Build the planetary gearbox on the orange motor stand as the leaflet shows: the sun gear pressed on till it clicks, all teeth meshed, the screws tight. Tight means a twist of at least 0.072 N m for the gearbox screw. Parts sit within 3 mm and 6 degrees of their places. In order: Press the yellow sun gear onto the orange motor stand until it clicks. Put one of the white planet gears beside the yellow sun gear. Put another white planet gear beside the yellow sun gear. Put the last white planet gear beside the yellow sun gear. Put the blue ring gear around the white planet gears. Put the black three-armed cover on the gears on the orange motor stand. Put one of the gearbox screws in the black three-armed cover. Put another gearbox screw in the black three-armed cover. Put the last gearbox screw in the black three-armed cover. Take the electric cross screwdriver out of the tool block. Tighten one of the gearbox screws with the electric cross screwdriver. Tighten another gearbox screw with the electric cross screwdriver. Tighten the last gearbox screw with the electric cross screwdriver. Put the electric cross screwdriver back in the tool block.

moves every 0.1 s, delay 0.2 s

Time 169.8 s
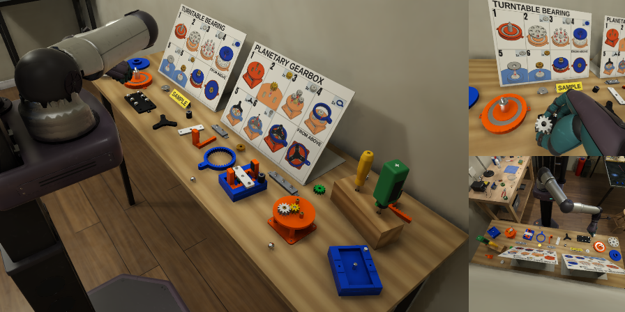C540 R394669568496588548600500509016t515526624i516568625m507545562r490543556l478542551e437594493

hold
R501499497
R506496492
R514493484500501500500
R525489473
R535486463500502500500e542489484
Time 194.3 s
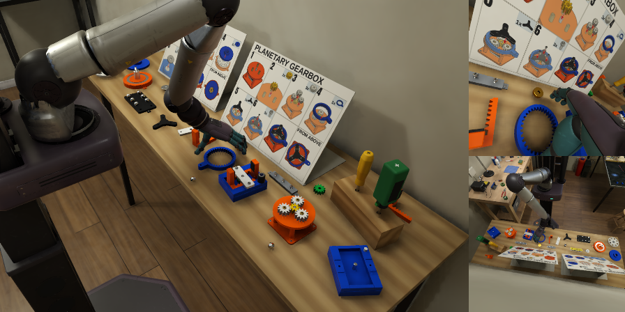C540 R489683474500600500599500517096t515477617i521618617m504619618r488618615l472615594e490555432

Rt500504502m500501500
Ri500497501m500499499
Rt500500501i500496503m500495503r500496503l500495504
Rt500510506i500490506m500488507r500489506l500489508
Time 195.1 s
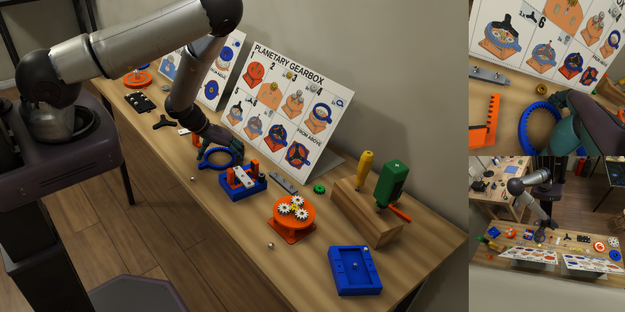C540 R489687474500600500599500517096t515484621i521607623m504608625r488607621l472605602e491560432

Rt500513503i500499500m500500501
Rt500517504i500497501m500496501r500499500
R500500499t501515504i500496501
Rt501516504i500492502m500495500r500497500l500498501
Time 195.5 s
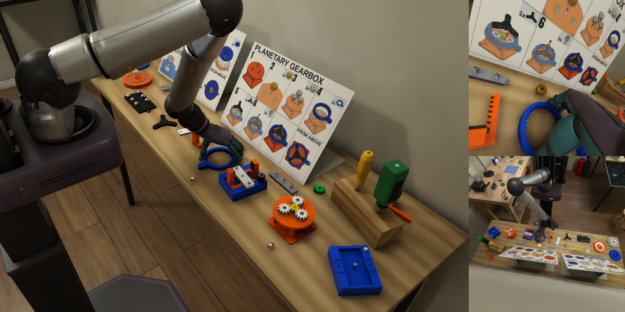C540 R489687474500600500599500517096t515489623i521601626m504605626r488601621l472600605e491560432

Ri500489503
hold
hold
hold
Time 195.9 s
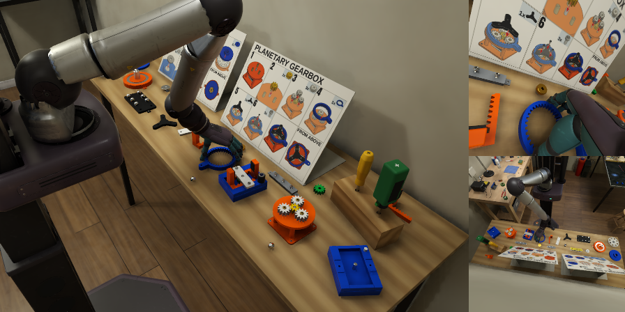C540 R489687474499600500599501517096t515491624i521603625m504602626r488599621l472599605e491559432

R499494499
R500486499500499499500
R501473497500495499500
R503462495500491499500i499491502
R506456490500485500500e485451470
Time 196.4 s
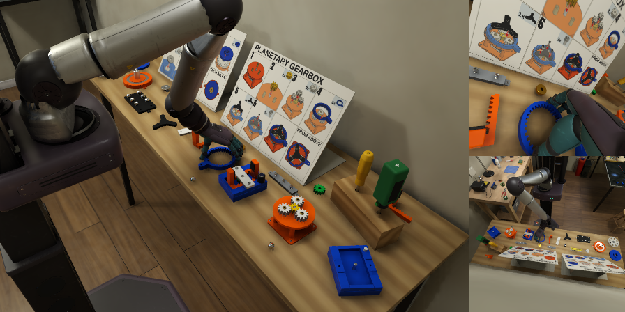C540 R489686474499600500599501517096t515491624i522602625m504602626r488598621l472598605e491558432

R510454485500481500500
R514457479500478500500
R517461475500478500500
R516470475500481500500
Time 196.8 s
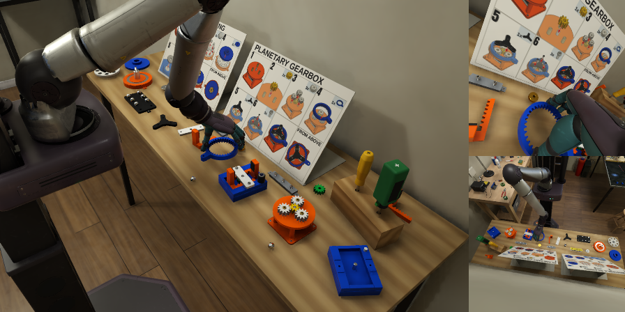C540 R491673472500600500595500530096t515490624i521601626m504601626r488598621l472598605e487544425

R513479478500485500500
R508488485500490500500
hold
hold
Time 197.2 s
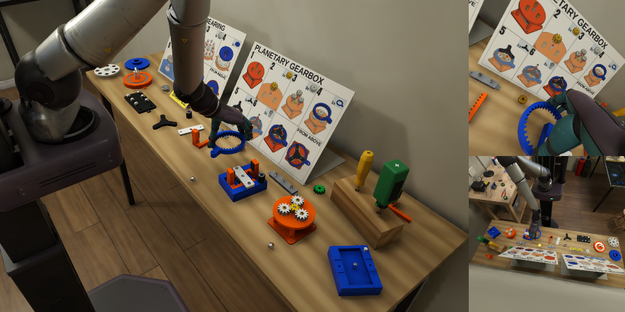C540 R496663465500600500587500550096t515490624i521601626m504601626r488598621l472598605e480532411

hold
hold
R504495494500497500500
R509492488500493501500
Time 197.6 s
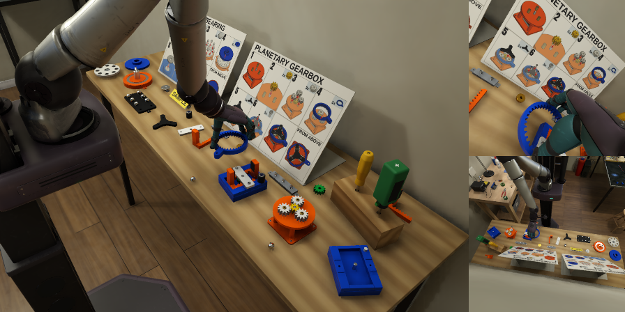C540 R497662463500600499584500554096t515490624i521601626m504601626r488598621l472598605e479530408

R516487478500486501500
R522485469501481500500
R527485461501478500500
R530487457500476500500
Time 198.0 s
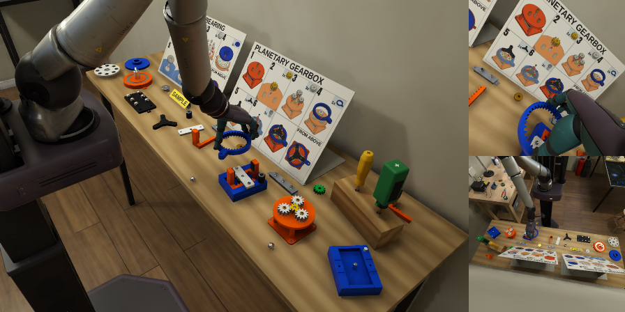C540 R500659460499600499579501561096t515490624i521601626m504601626r488598621l472598605e477528404

R530491455500476500500
R531494455500475500500
R531496454500475500500t502515503i498492502m501497500
R532498454500475500500e489537438
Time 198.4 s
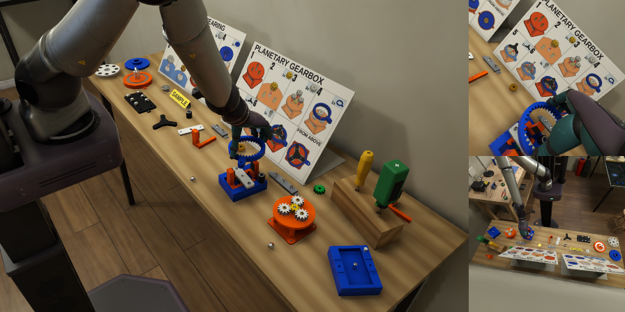C540 R509656447499600500561501580096t515490624i521601626m504601626r488598621l472598605e472529383

R531500454500476500500e492539448
R531503456500476500500
R530505456500476500500
R530508456500475500500t499515503i500493502
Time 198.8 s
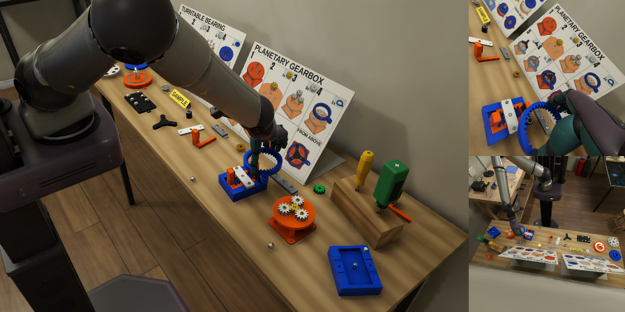C540 R520655433500600499537501593096t516490624i520601626m504601626r488598621l472598605e469540362

R529510457500475500500
R529513458500476500500
R526517462500478500500
R523520467500481500500
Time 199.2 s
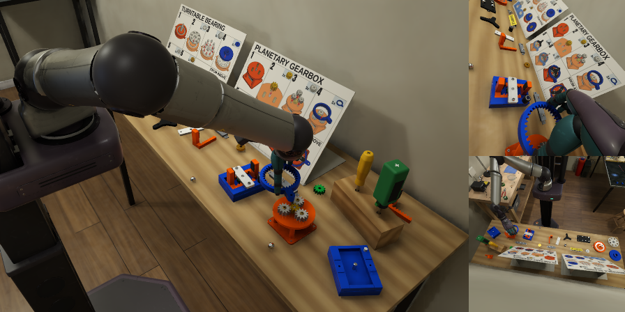C540 R529658419500600499511501599096t515490624i521601626m504601626r488598621l472598605e469554353

R516522476500486500500
R509520485
R504514493499496500500
R501507497
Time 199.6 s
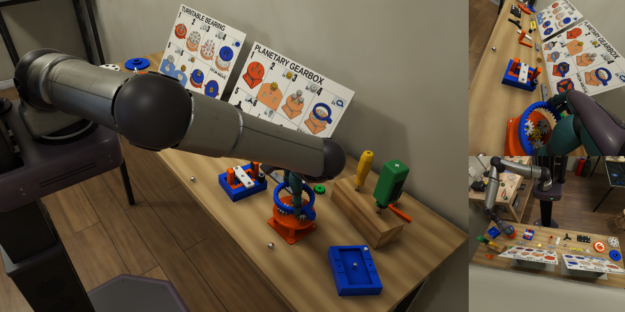C540 R537664409500600500491500600096t515490624i521601626m504601626r488598621l472598605e473566351

hold
hold
hold
R498502501500500499500
R498505501
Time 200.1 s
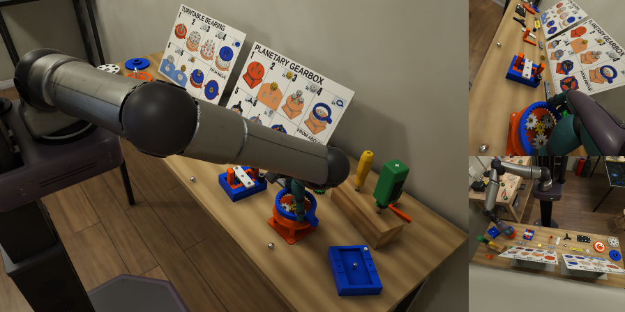C540 R537667407500600499488501599096t515490624i521601626m504601626r488598621l472598605e475569352

R498508501500499499500
R498508501
hold
R498503501
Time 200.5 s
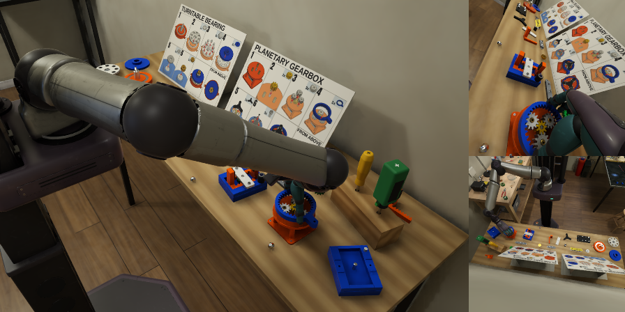C540 R537669407501600499488501599096t515490624i521601626m504601626r488598621l472598605e475570352

hold
hold
R499499500
hold
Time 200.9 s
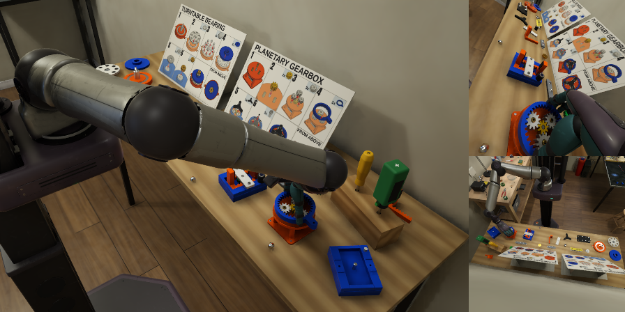C540 R537670408501600499488501599096t515490624i521601626m504601626r488598621l472598605e476571352

hold
R499501500
R498503500
R498506500
R498506501t501510503i500494502m500497501
R499504501t500503501i500498500m500499500
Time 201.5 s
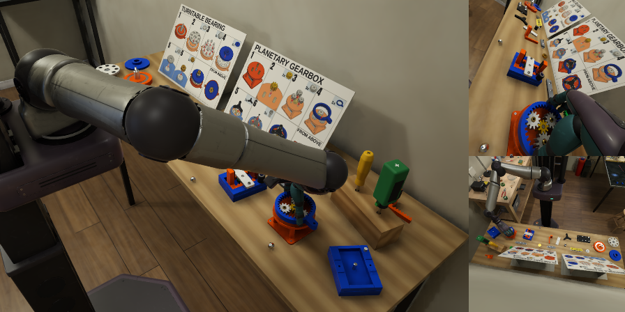C540 R537671408501600499488501599096t515490624i521601626m504601626r488598621l472598605e476571352

Rt500499500i500501500m500501500r500501500l500501500
R499500500t500498500i500504499m500504500r500504500l500503499
Rt500497499i500509497m500506499r500506500l500504498
Rt500493496i500513494m500509497r500513497l500508495
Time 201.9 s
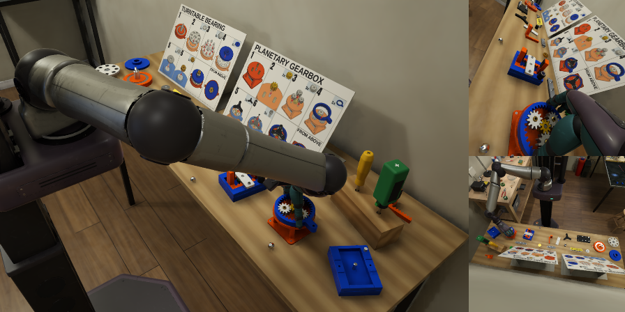C540 R537673408501600499488501599096t515488623i521601626m504601626r488598621l472599605e476573352

Rt500495497i500505497
Rt500498498i500502498l500506496
Rt502499500i500503498l499506496
Rt502500500l500504497
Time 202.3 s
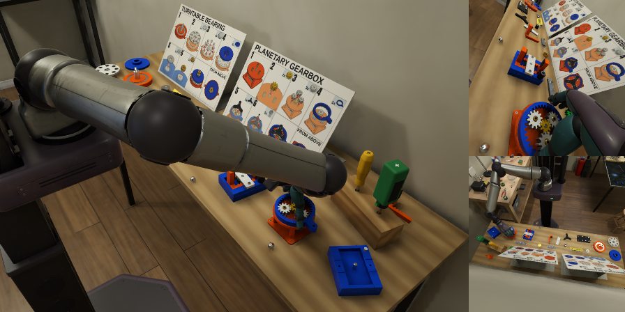C540 R537673408501600499488501599096t515482620i521610623m504610624r488610619l472604602e476573352

Rl500503498
hold
Rt498500500
hold
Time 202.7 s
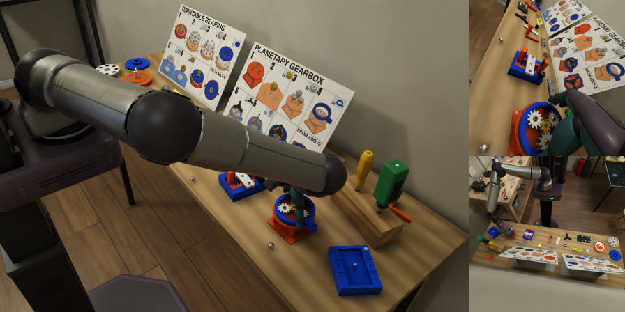C540 R537673408501600499488501599096t517482620i521608623m504611623r488612618l472608600e476573352

Rl500499500
Rl500499500
hold
hold
R499493500
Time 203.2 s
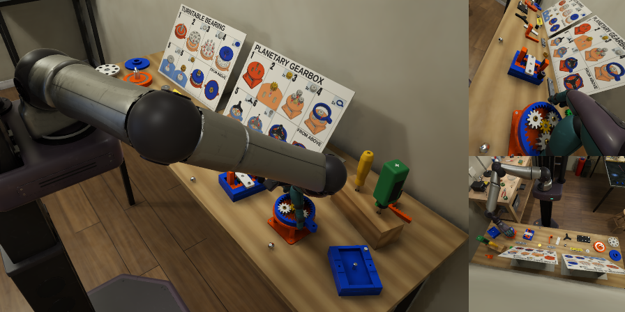C540 R537673408501600499488501599096t515482620i521609623m504611623r488612618l472608599e476573352

R497486502500501500500
R491476509500503500500
R483470518500506501500
R473471531500512502500
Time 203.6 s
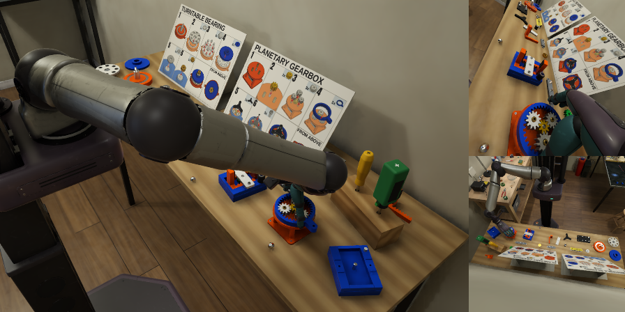C540 R537670408501600499488501599096t515482620i521609623m504611623r488612618l472609599e476572352

R465475541500518504500
R459481548500522505500
R456486550501524505500
R455490551501525505500
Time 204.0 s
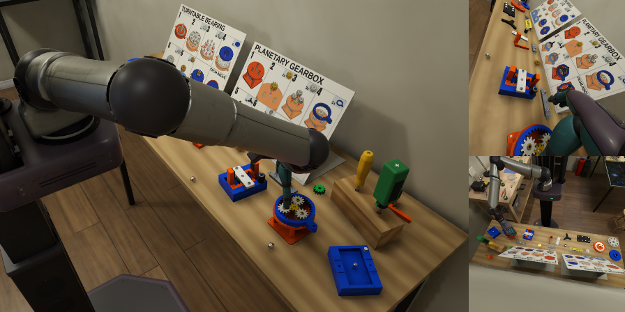C540 R529662418498600499501501600096t515482620i521609623m504611623r488612618l472609599e473561352

R454492551502526505500
R454493551502526505500
R454495551503526505500
R454496551503526505500
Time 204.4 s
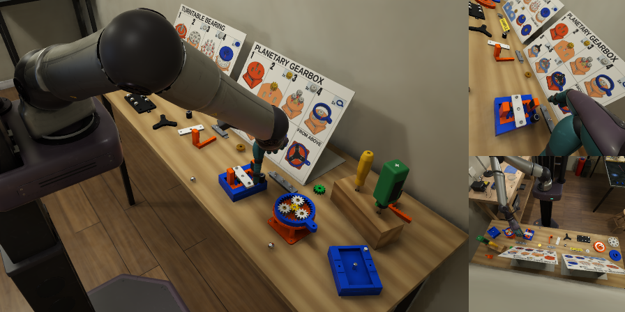C540 R516659434492600501529501596096t515482620i521609623m504611623r488612618l472609599e471549358

R454497551503526505500
R454498551503525505500
R454499551503525504500
R455501550504525504500
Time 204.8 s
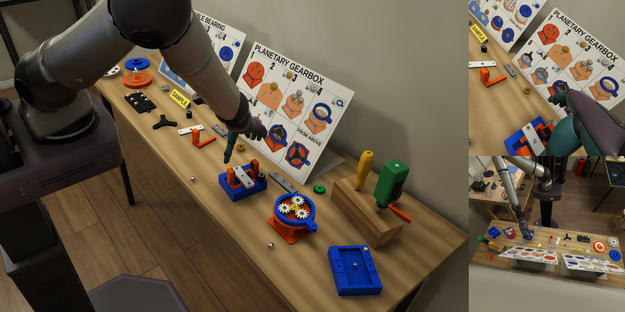C540 R502658451488599507554501584096t515482620i521609623m504611623r488612618l472609599e473539370

R455502550504526503500
R455503549504526503500
R454503549504526503500
R454505549504525502500e520521570
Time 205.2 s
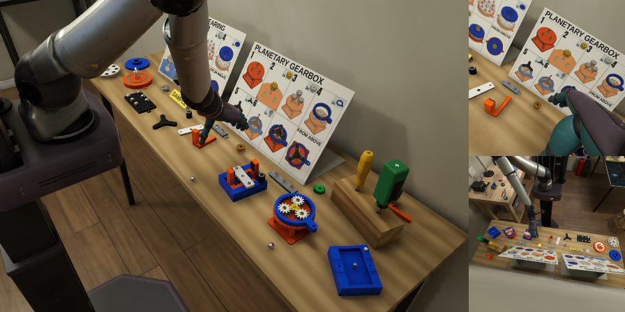C540 R488658468486598515575500566096t515482620i521609623m504611623r488612618l472609599e479534388

R453506549504525502500e519530573
R454507549504525502500e516537576
R453508549504526502500e511542581
R454510549505526501500
